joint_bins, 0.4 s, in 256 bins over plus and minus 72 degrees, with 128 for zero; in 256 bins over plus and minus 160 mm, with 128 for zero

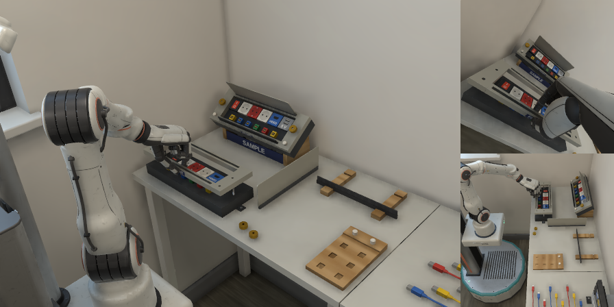R joints -50 -9 133 -74 54 79, 455 259 100, 15 -7 -99, 98 -8 16, 1, tips 17 54 175, 23 88 177, 9 64 89, -14 61 80, -31 59 72. Torso joints 385. Base. Camera -303 -835 929, 57 64 -52, 71 -70 -8

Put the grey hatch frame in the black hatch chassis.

128 130 129 126 126 132 0 128 128 128 128 128 128 128 128 128 128 128 128 128 128 128 128 128 128 128
